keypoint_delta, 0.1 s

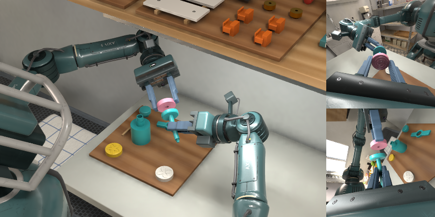R 16 831 948, -83 35 44, 53 75 39, 11. L -7 815 1030, 23 32 -92, -92 39 -9, 46. Base. Camera 1007, -1 63 78, 100 1 0

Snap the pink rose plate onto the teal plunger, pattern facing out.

R500499501505509504494493496 L501497498508497501491505499
